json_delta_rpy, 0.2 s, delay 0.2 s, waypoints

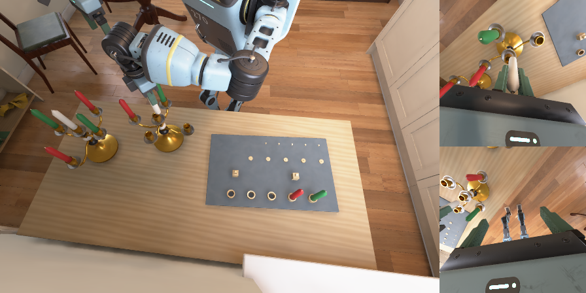R 490 -94 403, 0 0 -100, 0 -100 0, 110. L 518 142 295, 0 1 -100, 14 99 1, 20. Base. Camera 659 614 837, -29 -31 -91, -69 72 -3

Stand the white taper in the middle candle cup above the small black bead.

{"right": {"position": {"x": -0.3, "y": 0.5, "z": 1.6}, "rotation": {"roll": -0.1, "pitch": 0.0, "yaw": 0.0}}, "left": {"position": {"x": 1.6, "y": -9.0, "z": 4.0}, "rotation": {"roll": -0.4, "pitch": -0.3, "yaw": -0.3}, "grip": 0.14}, "base": {"forward": -0.3, "left": 0.1, "turn_left": 0.0}}
